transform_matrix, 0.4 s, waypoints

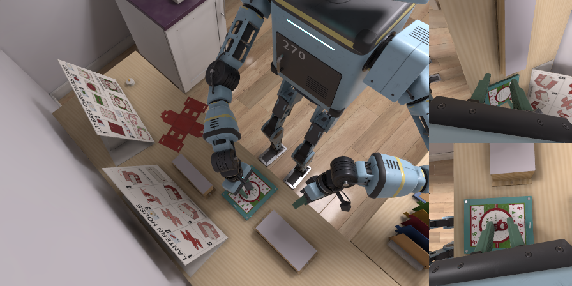R 484 118 861, -9 42 -90, 98 18 -1, 27. L 395 288 922, 50 -16 -85, 81 -26 53, 40. Camera 705 331 1974, -22 -36 -91, -73 68 -10
right matrix: -0.163 0.983 -0.085 0.484 0.888 0.184 0.421 0.118 0.429 -0.007 -0.903 0.861; gripper: 0.027
left matrix: 0.306 0.809 0.501 0.395 0.952 -0.262 -0.157 0.288 0.004 0.525 -0.851 0.922; gripper: 0.040

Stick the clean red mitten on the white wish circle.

right matrix: -0.173 0.982 -0.074 0.485 0.888 0.188 0.419 0.122 0.426 0.006 -0.905 0.847; gripper: 0.024
left matrix: 0.306 0.809 0.502 0.395 0.952 -0.262 -0.158 0.288 0.004 0.526 -0.850 0.922
